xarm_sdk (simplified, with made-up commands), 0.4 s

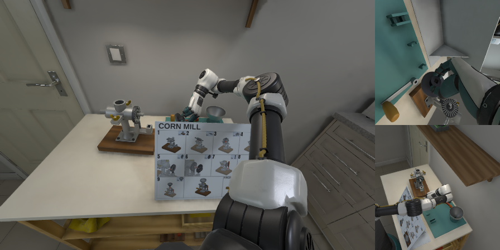R 430 -511 157, 56 38 -74, -74 62 -25, 23, tips 16 26 124, 24 64 126, 6 64 125, -10 43 56, -22 42 51. Base. Head -52 34. Camera 100 -76 549, 45 -64 -62, -78 -62 8
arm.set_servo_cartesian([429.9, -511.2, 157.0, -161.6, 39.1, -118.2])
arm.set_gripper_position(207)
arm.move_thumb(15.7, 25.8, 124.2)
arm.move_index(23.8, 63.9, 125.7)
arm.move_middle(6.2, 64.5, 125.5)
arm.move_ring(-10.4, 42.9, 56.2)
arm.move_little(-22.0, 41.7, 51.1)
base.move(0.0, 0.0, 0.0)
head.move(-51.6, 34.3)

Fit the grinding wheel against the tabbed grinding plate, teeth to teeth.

arm.set_servo_cartesian([429.7, -510.3, 158.5, -161.5, 39.1, -118.1])
arm.set_gripper_position(73)
arm.move_thumb(18.3, 59.3, 111.1)
arm.move_index(20.7, 45.5, 119.3)
arm.move_middle(5.3, 48.1, 118.1)
arm.move_ring(-10.7, 42.4, 55.8)
arm.move_little(-21.6, 41.7, 51.1)
base.move(-51.5, -51.5, 7.4)
